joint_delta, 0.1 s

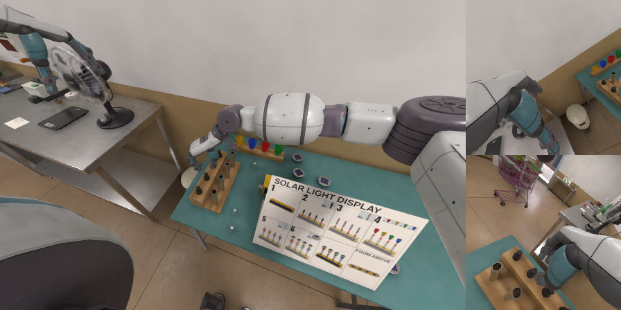R joints 103 9 -103 98 104 -44 -32, 492 276 169, -1 0 -100, -37 93 0, 31, tips 22 31 153, 34 82 155, 9 84 154. L joints 10 68 55 115 79 -104 7, 442 628 497, 0 0 -100, -100 -1 0, 119, tips 21 14 152, 30 -130 154, 6 -130 154. Torso joints 520. Base. Camera 160 28 691, 62 23 -75, 35 -94 0

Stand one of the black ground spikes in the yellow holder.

R489499491496487509497484t500509498i499497499m500496499 L500500501500501500500500 B500500500
